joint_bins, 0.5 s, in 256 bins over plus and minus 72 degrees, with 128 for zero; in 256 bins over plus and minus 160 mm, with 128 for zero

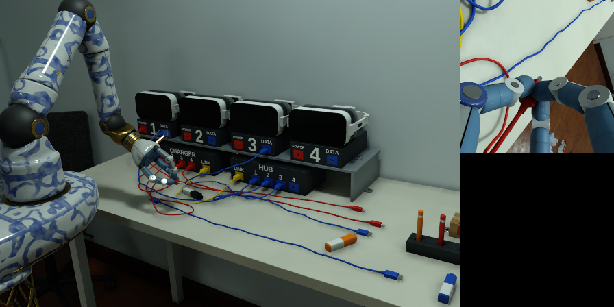R joints -11 39 -1 134 99 -55 52, 392 -148 108, 9 -81 -58, -83 -38 41, 3, tips 0 -11 145, 3 2 141, -9 9 145. Torso joints 573. Base. Camera -526 -1036 612, 76 56 -33, 58 -81 -6

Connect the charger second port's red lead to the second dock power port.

110 128 140 128 134 119 129 0 128 127 129 129 129 129 126 129 130 128 128 128 128
